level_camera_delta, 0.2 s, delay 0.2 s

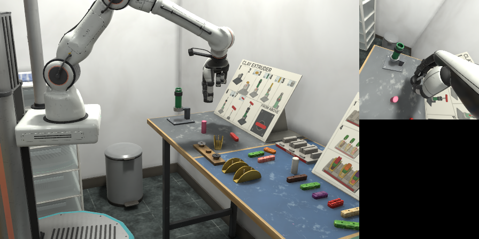R 133 405 1542, 0 100 -1, -3 1 100, 30, tips 22 40 176, 34 92 178, 9 90 178, -14 60 80, -31 59 73. Base. Camera 549, 0 32 95, 100 -1 0

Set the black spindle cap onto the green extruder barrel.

R437443547501480501485t502518496i498491498m500491497r500500500l501500500 B500500500
